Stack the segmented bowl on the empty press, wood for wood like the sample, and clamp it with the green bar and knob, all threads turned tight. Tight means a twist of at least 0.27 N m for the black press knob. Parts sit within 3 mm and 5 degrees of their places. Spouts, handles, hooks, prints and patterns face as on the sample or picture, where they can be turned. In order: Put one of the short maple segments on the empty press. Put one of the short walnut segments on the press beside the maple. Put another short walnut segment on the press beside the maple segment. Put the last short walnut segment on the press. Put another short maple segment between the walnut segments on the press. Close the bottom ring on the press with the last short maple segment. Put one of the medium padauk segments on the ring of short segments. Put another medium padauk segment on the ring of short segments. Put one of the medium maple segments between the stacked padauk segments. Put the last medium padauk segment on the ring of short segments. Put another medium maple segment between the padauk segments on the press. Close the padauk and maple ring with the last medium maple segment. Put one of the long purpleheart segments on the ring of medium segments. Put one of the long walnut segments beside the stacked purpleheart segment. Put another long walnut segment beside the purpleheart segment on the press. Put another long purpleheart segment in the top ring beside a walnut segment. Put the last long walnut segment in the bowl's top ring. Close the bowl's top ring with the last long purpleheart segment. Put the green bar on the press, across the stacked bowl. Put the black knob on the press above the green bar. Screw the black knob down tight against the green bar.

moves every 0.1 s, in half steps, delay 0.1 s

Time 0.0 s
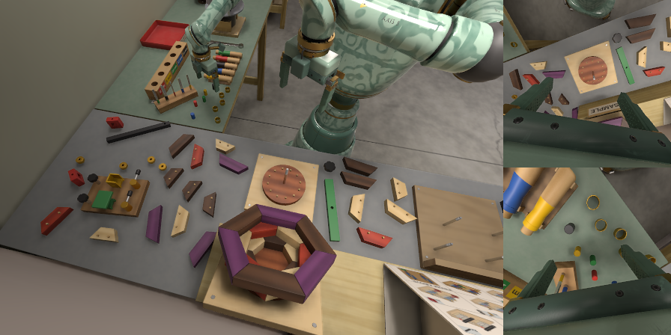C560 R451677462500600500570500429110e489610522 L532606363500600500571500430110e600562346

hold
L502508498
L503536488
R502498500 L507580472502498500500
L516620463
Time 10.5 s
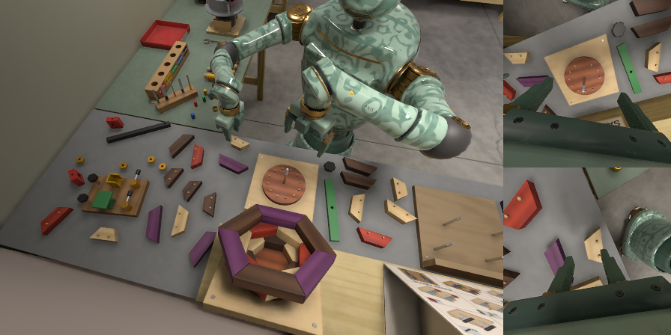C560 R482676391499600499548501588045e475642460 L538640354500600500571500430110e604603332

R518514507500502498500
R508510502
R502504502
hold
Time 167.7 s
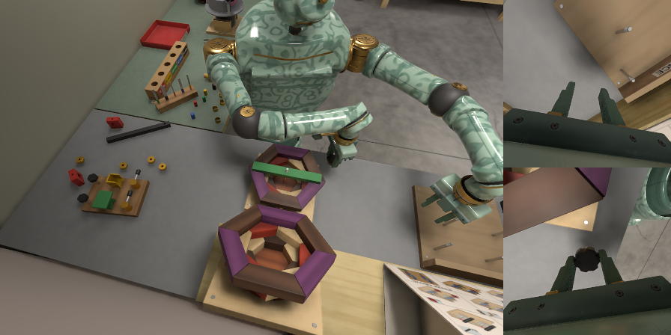C560 R569675363500600500479500598039e498626363 L629663311500600500542500409041e640622380

R447422486500440500500
R441438483500434502500
R437452481500432502500
R433462481500430500500e446508490
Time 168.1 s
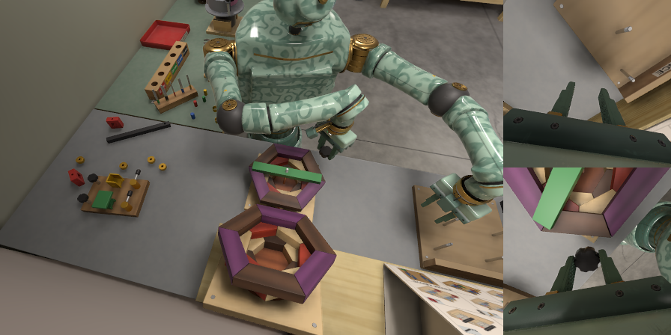C560 R558659359500600500438500579039e488619361 L629663311500600500542500409041e640622380

R431470481500430500500e444516491
R429478479500430502500e442506495
R431482481500430502500e442500497
R433488483500430500500e436490501
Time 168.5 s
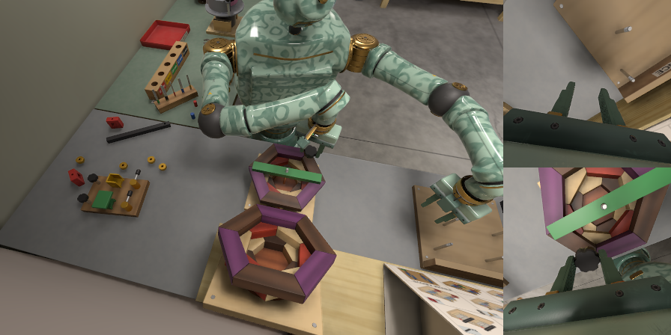C560 R543653355500600500407500537039e476621359 L629663311500600500542500409041e640622380

R437492483500434500500e440488503
R443494483500440502500e448492506
R455498488500450502500e458496506
R466502492500460500500e468500505
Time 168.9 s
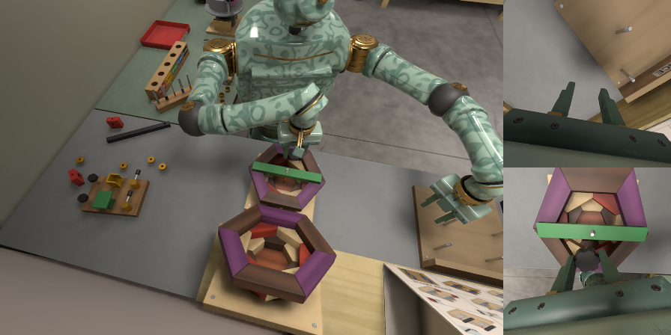C560 R530652351500600500400500491039e463619360 L629663311500600500542500409041e640622380

R478506495500470500500e478504503
R488508497500480500500e488504501
R494506500500490500500
R498502502500496500500
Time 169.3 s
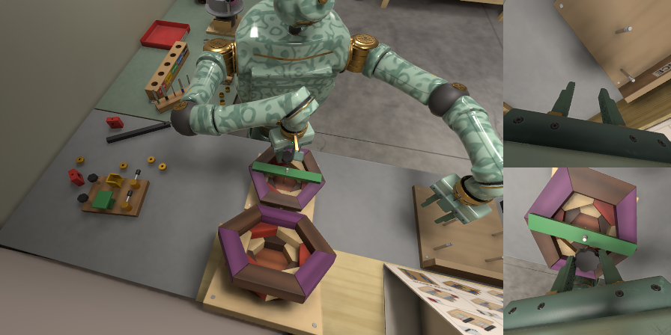C560 R526653350500600500404500471039e458620361 L629663311500600500542500409041e640622380

R500500500
hold
hold
hold
R502502490
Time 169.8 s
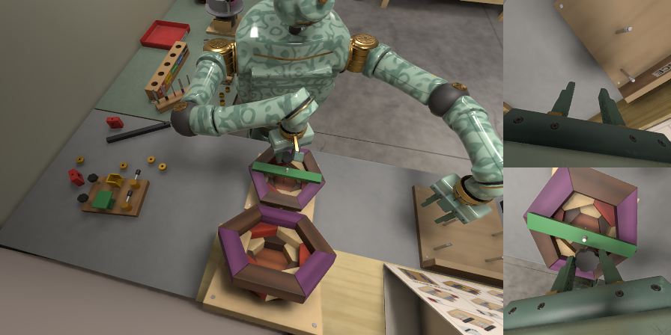C560 R526654350500600500405500470039e458620361 L629663311500600500542500409041e640622380

R507504480500500502500
R509506478
R507506482
R502506490
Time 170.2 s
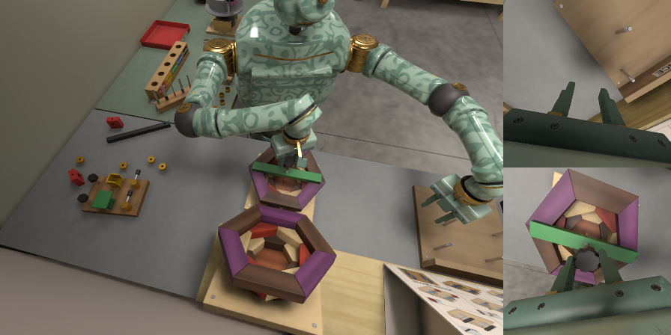C560 R527655346499600501405499470039e460621360 L629663311500600500542500409041e640622380

R500506496 L498498502
R500506500
R500506500
R500506502
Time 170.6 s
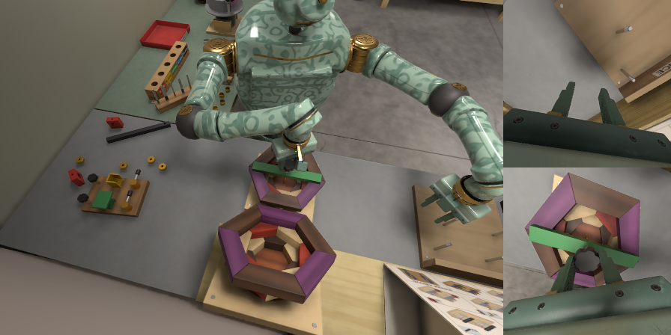C560 R527656345499600500405499470039e460623360 L628663311500600500542500409041e640622380

R500508502
R500508502
R500508502
R500506502
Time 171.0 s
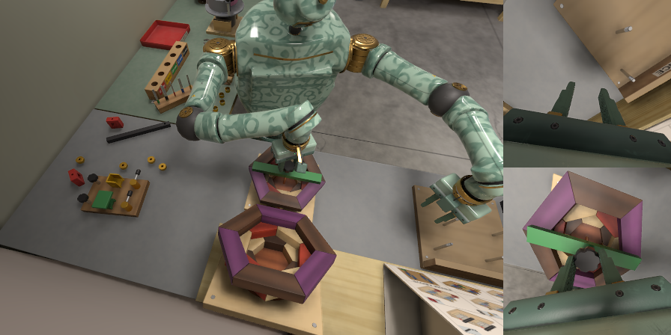C560 R527658345499600500405499470039e460624360 L628663311500600500542500409041e640622380

R500504502
hold
hold
R500502502500546500500
R500502502502592500500
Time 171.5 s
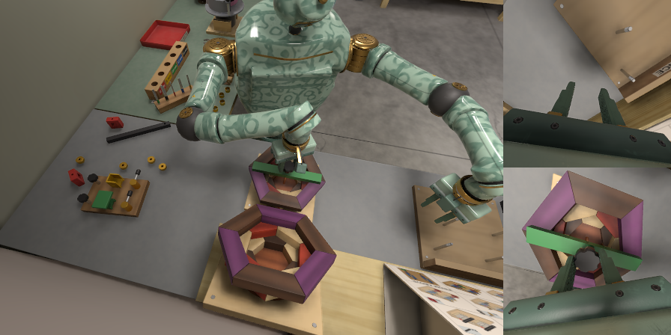C560 R527659345499600500405499470039e460625360 L628663311500600500542500409041e640622380

R500500502502610500500
R500502502500612502500e492458508
R500502502502614502500
R500502502502614502500
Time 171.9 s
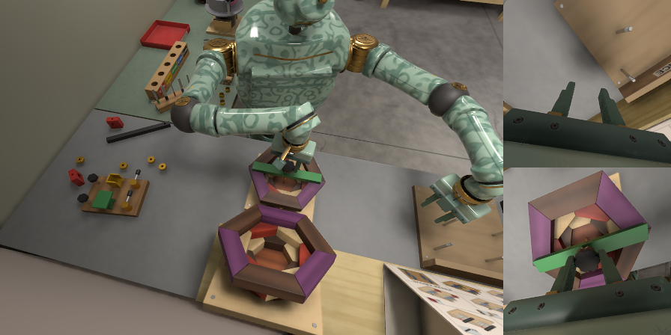C560 R527659345500600500410500543039e458616361 L628663311500600500542500409041e640622380

R500502502502612502500
R500502502502612502500
R500502502502612502500
R500502502502612502500
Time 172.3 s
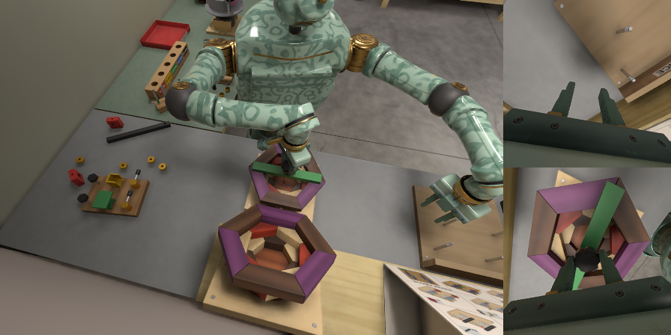C560 R527658345501600500473500596039e458606364 L628663311500600500542500409041e640622380

R498502502502612502500
R498502502502612502500
R498502502502612502500
R498504504502612502500
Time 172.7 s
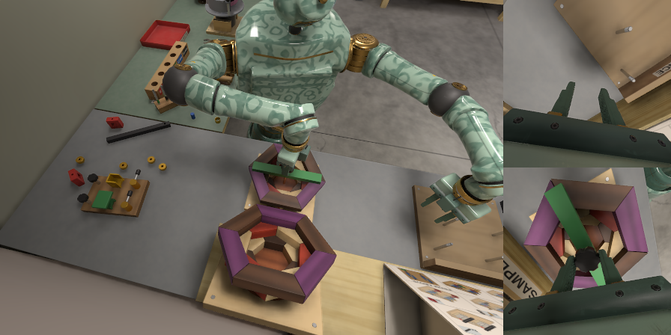C560 R528658345501600499553500585039e459596367 L628663311500600500542500409041e640622380

R498504504502612502500
R498504504502612502500
R498504504502612502500e515476513
R498504504502612502500e508492504
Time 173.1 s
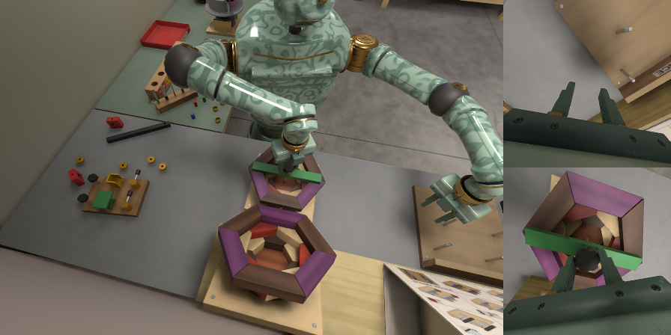C560 R528658344501600499599499517039e463586372 L628663311500600500542500409041e640622380

R498504504502612502500e502500500
R498504504502610502500
R498504504502610502500
R498504504502604502500
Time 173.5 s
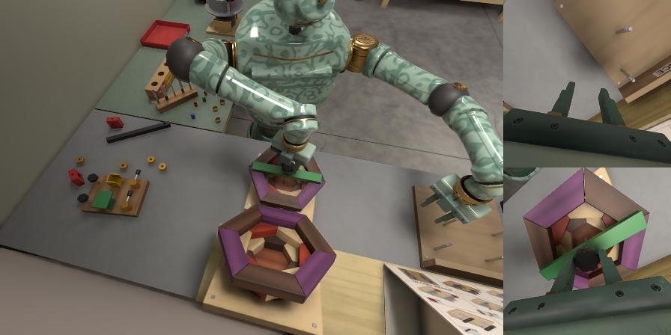C560 R527658344500600499584499446039e464584373 L628663311500600500542500409041e640622380

R498504504502566502500
R498504504502524502500
hold
hold
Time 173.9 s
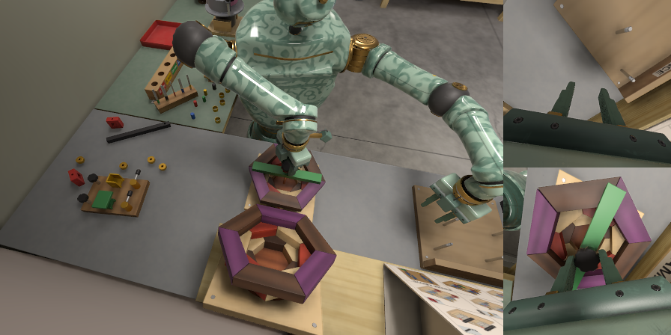C560 R528658344500600499538499408039e468578377 L628663311500600500542500409041e640622380

R498504504502498500515
hold
hold
hold
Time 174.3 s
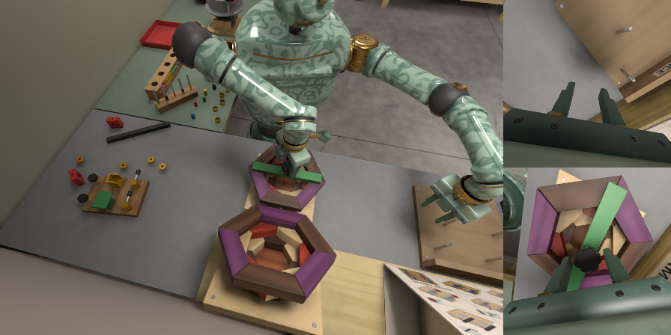C560 R527659345500600499538499408054e468579377 L628663311500600500542500409041e640622380

R500498502500490500500
R500498502502450500500
R500498502502406500500
R500498500502384498500
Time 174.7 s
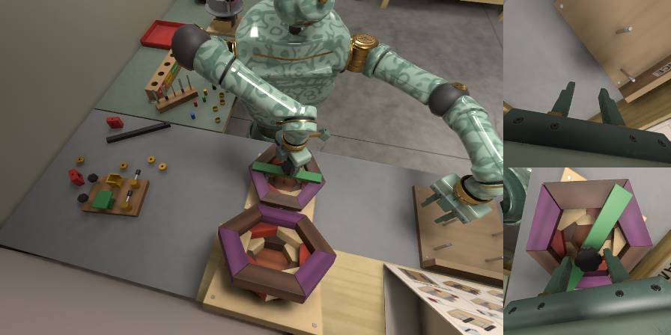C560 R527659345500600500553500415054e467580376 L628663311500600500542500409041e640622380

R500498500500380498500
R500498500500382498500
R500498502500380500500
R500500502500380498500
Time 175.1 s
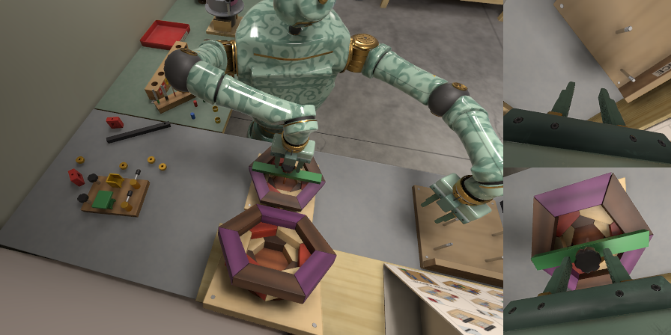C560 R527659345500600501599500486054e461591369 L628663311500600500542500409041e640622380

R500500502500382498500
R500500500500382500500
R502498500500380500500
R502498500500380498500
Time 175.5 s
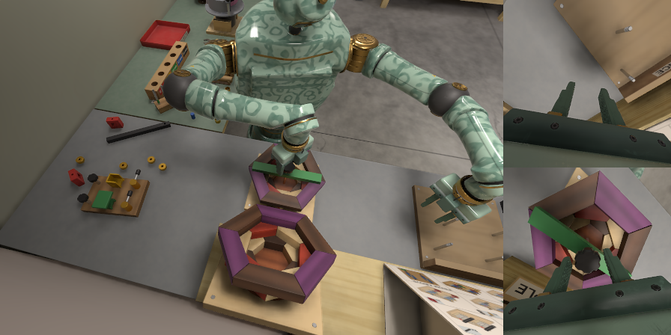C560 R527659345500600500573500569054e458601365 L628663311500600500542500409041e640622380

R500500502500380498500
R498500502500382500500
R500500502498382500500
R500500502500380498500e502554490
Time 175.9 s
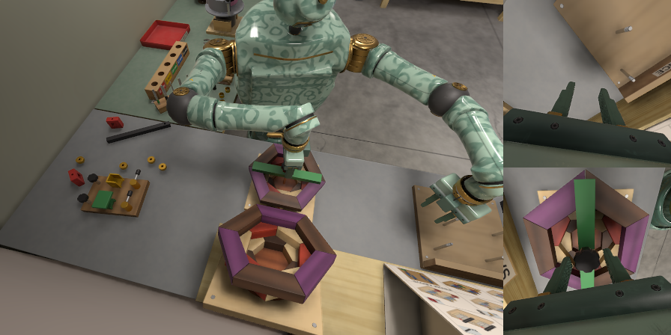C560 R527659345500600501491499600054e458612362 L628663311500600500542500409041e640622380

R500500502500380498500
R500498500500382500500
R500498500498382500500
R500500502498380498500
